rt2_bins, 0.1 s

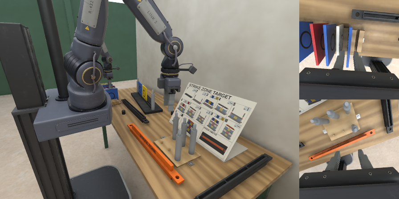R 341 -358 270, 0 0 -100, -30 -96 0, 46. L 294 436 166, 0 1 -100, 0 -100 -1, 22. Base. Camera 12 -801 502, 45 82 -35, 88 -48 0

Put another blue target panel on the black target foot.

0 128 128 128 128 128 128 148 129 129 120 128 128 128 203 128 128 128
